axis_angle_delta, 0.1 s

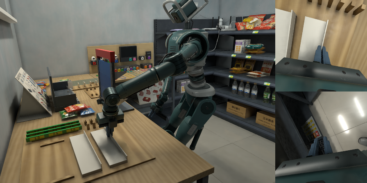R 260 -304 557, 52 -15 -84, -85 -15 -50, 17. L 490 525 836, 14 -28 -95, -89 -46 0, 2. Base. Camera 338 1335 1274, 2 -96 -28, -100 -1 -4

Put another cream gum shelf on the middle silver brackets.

right position: 0.0 0.0 0.0
left position: 0.0 0.0 1.4; rotation: 0.72 -0.17 -0.67 0.1; gripper: 0.0
base: 0.0 0.0 0.0
